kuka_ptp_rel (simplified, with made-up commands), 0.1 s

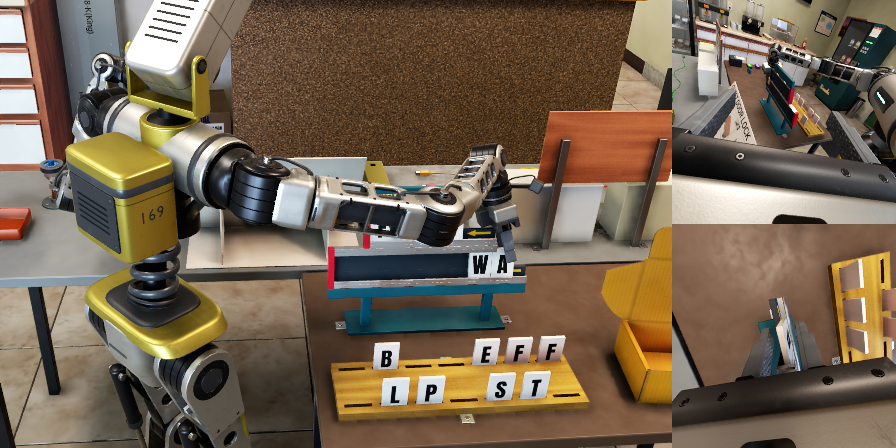R joints 74 42 -74 63 -122 91 58, 571 -402 968, 8 -33 -94, -64 -74 21, 28. L joints -2 32 53 137 -53 88 -21, 269 241 1222, 38 -92 -7, -92 -39 8, 110. Torso joints 476. Base. Camera -680 -1042 1804, 64 58 -50, 68 -73 4

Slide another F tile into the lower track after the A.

R: PTP_REL {A1 0.31, A2 -0.04, A3 0.04, A4 0.04, A5 0.06, A6 0.34, A7 -0.05}
L: PTP_REL {A1 -0.03, A2 -0.03, A3 0.05, A4 -0.02, A5 0.03, A6 0.04, A7 -0.04}
